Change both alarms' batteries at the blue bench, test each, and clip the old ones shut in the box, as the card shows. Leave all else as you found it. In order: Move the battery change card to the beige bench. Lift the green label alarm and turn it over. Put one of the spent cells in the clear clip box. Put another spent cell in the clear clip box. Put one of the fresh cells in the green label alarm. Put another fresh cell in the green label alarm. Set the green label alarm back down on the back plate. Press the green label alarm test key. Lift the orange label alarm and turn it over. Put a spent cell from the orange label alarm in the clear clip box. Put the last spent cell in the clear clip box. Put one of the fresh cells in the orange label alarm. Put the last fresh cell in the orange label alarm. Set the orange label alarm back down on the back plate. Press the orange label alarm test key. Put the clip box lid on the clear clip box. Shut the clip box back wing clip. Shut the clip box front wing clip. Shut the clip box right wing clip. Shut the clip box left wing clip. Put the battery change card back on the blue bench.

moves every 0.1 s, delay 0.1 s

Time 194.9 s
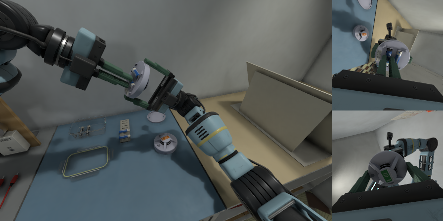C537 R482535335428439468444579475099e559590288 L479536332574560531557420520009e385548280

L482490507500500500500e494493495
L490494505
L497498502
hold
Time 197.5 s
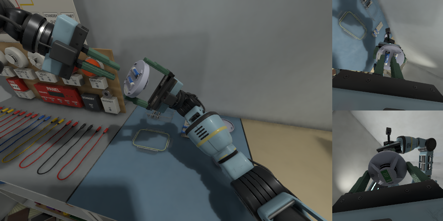C537 R482534335427439468444579475099e559589288 L471531334574559530556420519018e383545278

hold
L490498497
R501500500 L479497493
R504503502499501496500 L468495490
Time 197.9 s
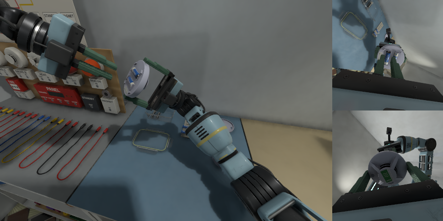C537 R482534335428439468444579475099e559589288 L468530334574560530556420520018e382545277

R508507505497503492500 L462493487
R514512509496505487500 L460493486
R518516510495506484500 L459494487
R520516511494506483500 L458493487
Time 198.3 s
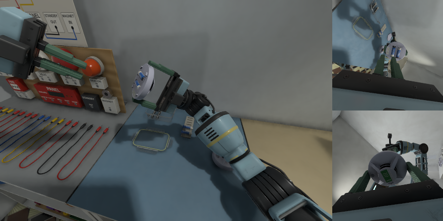C537 R487538338418449475455586474099e567590288 L452528328574559531556420519018e374546268

R520517511494506483500 L460494487
R520516511494506483500 L467495489
R520516512494506484500 L476496492
R521517512494505484500 L487498496
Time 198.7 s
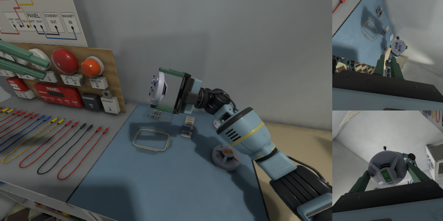C537 R496546343405471487476592469099e585587288 L436525323574559531556420519018e367546258

R521518511494505483500 L496500499e498497496
R521517511494506482500
R522517511494506483500
R522517510494506483500
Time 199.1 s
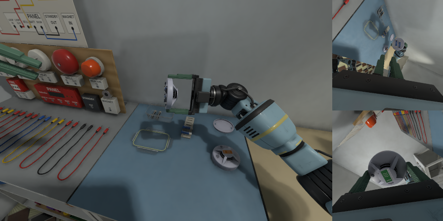C537 R505554348400495497497592461099e598580287 L434525322574560531556420519018e366545256

R522517510495506483500
R523517511495506483500
R523517511494506483500
R523517510494506483500
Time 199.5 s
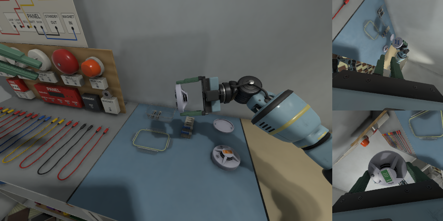C537 R514561353402521506516587453099e607571286 L434525322574560530556420519018e366545256

R523517510494506483500
R524517510494506483500
R524516510494506483500
R524516509494506483500
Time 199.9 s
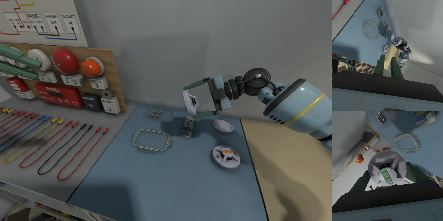C537 R525569357412546512532576443099e612561286 L434525322574560530556420519018e366545256

R524516510494506482500
R525516510494505482500
R525516509494505483500
R525516509494506483500
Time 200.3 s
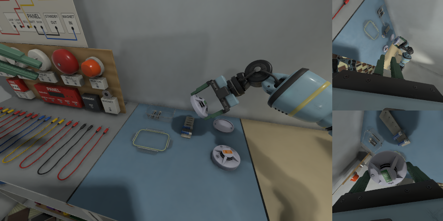C537 R536576362428568513545560433099e612554287 L434525322574560531556420519018e366545256

R525515509495506483500
R525515508495506483500
R525515508494506483500
R525514508494506483500
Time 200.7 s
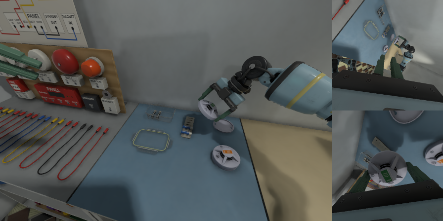C537 R547584365449585512551541425099e609548290 L434525322574560531556420519018e366545256

R526514509494506483500
R526514508494506483500
R526514508494506483500
R526514508495506482500
